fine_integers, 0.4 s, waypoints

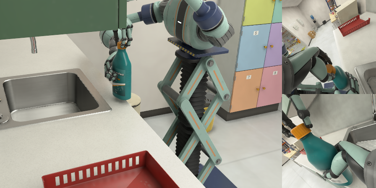R 447 82 129, -24 87 -44, 97 24 -4, 55, tips 12 12 124, 21 81 125, 4 82 126, -12 82 122. L 452 83 268, 1 0 -100, 27 -96 1, 30, tips 16 -23 124, 23 -66 125, 6 -70 125, -10 -43 56. Camera 1009 1513 748, -38 -82 -42, -91 41 3
44750,8210,12946,-13220,-16548,-7815,5453,1162,1198,12433,2075,8058,12541,351,8243,12569,-1211,8245,12178,45200,8346,26817,31079,4331,203,3002,1624,-2253,12427,2349,-6554,12499,589,-6955,12455,-1013,-4310,5579

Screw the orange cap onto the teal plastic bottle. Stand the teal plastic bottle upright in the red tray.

44606,8182,13162,-13177,-16574,-7840,3974,1508,4681,11658,2124,6194,12238,373,7022,12334,-1137,7603,12120,45170,7990,26651,30861,-5468,268,1506,1835,-5405,11375,2142,-5203,12099,594,-5392,11889,-1011,-4269,5578
